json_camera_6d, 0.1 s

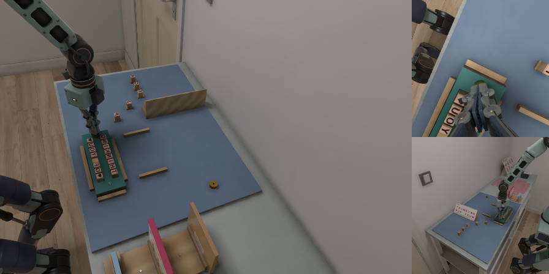R -362 -28 956, -11 69 71, 39 -63 67, 0. Base. Camera 781, 11 -69 -72
{"arm": {"position": [-0.362, -0.028, 0.956], "rotation": [-0.915, -0.351, 0.198, 0.387, -0.631, 0.672], "gripper": 0.000}, "base": [0.000, 0.000, 0.000]}

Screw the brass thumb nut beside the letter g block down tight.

{"arm": {"position": [-0.362, -0.029, 0.956], "rotation": [-0.986, -0.001, -0.165, -0.114, -0.723, 0.682], "gripper": 0.000}, "base": [0.000, 0.000, 0.000]}
